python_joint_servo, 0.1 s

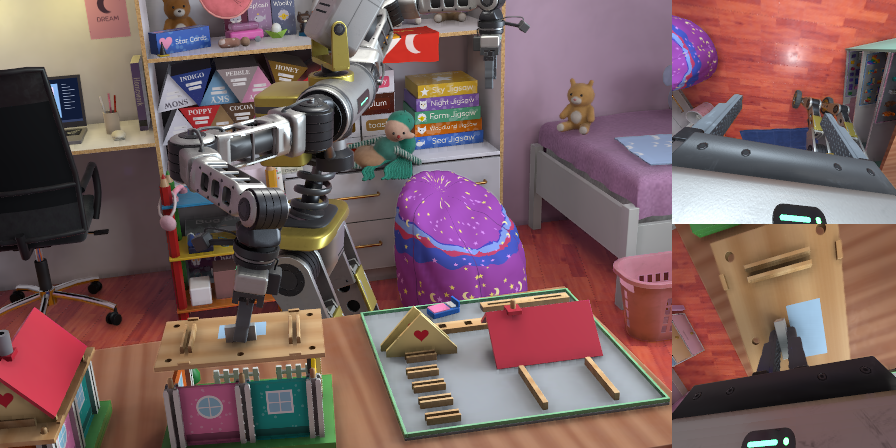R joints 85 122 -89 80 -100 95 120, 60 -709 993, -25 -8 -97, -30 95 0, 11. L joints -5 118 15 100 119 -93 16, 362 420 1151, 0 0 -100, 0 -100 0, 110. Torso joints 439. Base. Camera 518 -1765 1608, -25 90 -36, 97 24 -6
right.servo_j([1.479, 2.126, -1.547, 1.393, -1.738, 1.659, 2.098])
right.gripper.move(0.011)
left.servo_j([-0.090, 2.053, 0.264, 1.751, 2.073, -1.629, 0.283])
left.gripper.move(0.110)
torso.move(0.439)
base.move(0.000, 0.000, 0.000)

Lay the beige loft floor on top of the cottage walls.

right.servo_j([1.494, 2.124, -1.590, 1.381, -1.736, 1.631, 2.106])
right.gripper.move(0.000)
left.servo_j([-0.089, 2.054, 0.265, 1.750, 2.073, -1.630, 0.282])
